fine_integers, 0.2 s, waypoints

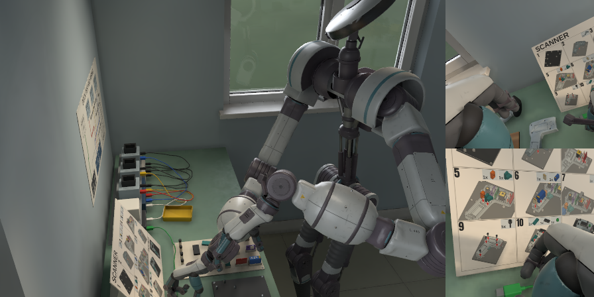R 731 108 746, 30 28 -91, 68 -74 -1, 14, tips 24 34 133, 26 83 135, 9 54 92. L 604 273 1053, 0 0 -100, -100 0 0, 119, tips 21 14 152, 30 -130 154, 6 -130 154. Base. Camera 1069 1058 1911, -40 -78 -49, -89 46 1
73062,10790,74605,-27269,-10597,-5772,1445,2436,3371,13326,2583,8278,13515,890,5432,9247,60423,27316,105277,-22213,22212,1,11900,2138,1350,15194,2993,-12959,15360,581,-13011,15448,0,0,0

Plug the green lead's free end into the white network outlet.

73436,10754,74107,-27239,-10918,-5902,1462,2442,3350,13327,2585,8284,13511,891,5446,9202,60423,27332,105226,-22216,22215,1,11900,2133,1347,15195,2996,-12955,15362,581,-13006,15449,-2,2,0
